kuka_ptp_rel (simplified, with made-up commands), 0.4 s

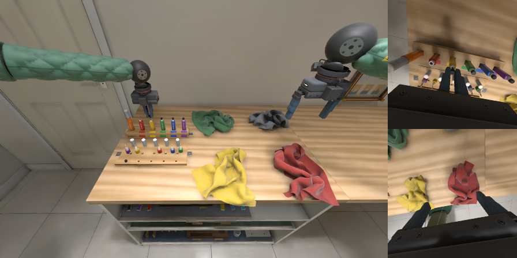R joints 104 78 -84 130 -75 103 -127, 536 -400 260, 0 0 -100, 0 -100 0, 110. L joints 114 45 -116 109 103 -76 -123, 740 199 135, 0 0 -100, -3 -100 0, 10. Torso joints 563. Base. Camera 146 -5 532, 77 -2 -64, -3 -100 0

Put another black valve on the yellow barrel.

L: PTP_REL {A1 -0.51, A2 -0.29, A3 -0.94, A4 0.14, A5 -0.71, A6 1.25, A7 0.32}
L: GRIP(0.4)
